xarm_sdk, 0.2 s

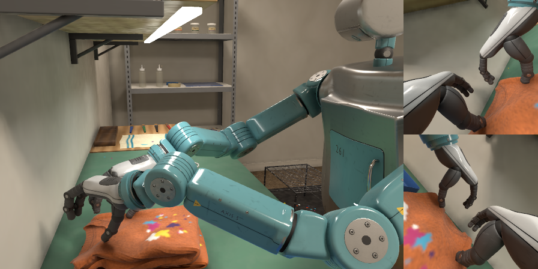R 711 -18 83, 40 12 -91, 88 24 42, 60, tips 15 9 124, 21 84 126, 4 84 125. L 745 72 103, 39 -26 -89, -74 49 -47, 60, tips 15 -9 124, 21 -84 125, 4 -84 125. Base. Camera 643 661 414, -18 -95 -24, -98 18 0
right.set_servo_cartesian([710.6, -17.8, 82.7, 155.2, -0.2, 105.6])
right.set_gripper_position(534)
right.move_thumb(14.8, 8.9, 123.7)
right.move_index(21.5, 84.2, 125.6)
right.move_middle(4.3, 84.2, 125.0)
left.set_servo_cartesian([745.3, 71.6, 102.9, -152.3, 0.0, -123.3])
left.set_gripper_position(534)
left.move_thumb(15.0, -8.9, 124.5)
left.move_index(21.1, -84.3, 125.4)
left.move_middle(4.3, -84.3, 125.3)
base.move(0.0, 0.0, 0.0)

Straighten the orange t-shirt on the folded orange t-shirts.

right.set_servo_cartesian([710.6, -17.9, 82.7, 155.2, -0.2, 105.6])
right.set_gripper_position(539)
right.move_thumb(14.8, 8.9, 124.7)
right.move_index(21.4, 84.0, 124.7)
right.move_middle(4.4, 84.8, 124.9)
left.set_servo_cartesian([745.3, 71.6, 95.9, -152.2, 0.0, -123.3])
left.set_gripper_position(539)
left.move_thumb(15.2, -9.1, 124.5)
left.move_index(21.1, -84.4, 125.5)
left.move_middle(4.3, -84.5, 125.3)
base.move(0.1, 0.0, 0.0)
